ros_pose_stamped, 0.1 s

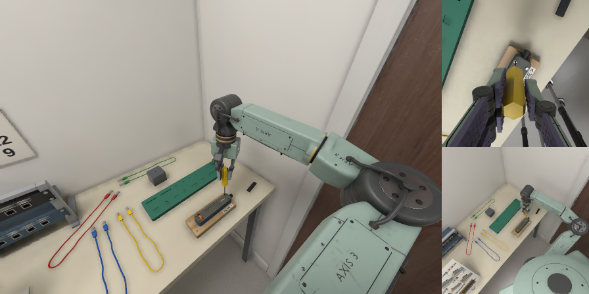R 644 -170 156, 0 0 -100, -59 -81 0, 20. Base. Camera 240 -26 566, 79 -25 -57, -30 -95 0
pose: {position: {x: 0.6440, y: -0.1699, z: 0.1557}, orientation: {x: 0.951, y: -0.310, z: 0.001, w: 0.000}}
gripper: {position: 0.0203}
base: {forward: 0.0000, left: 0.0000, turn_left: 0.000}

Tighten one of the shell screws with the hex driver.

pose: {position: {x: 0.6430, y: -0.1696, z: 0.1547}, orientation: {x: 0.853, y: -0.522, z: 0.001, w: 0.000}}
gripper: {position: 0.0000}
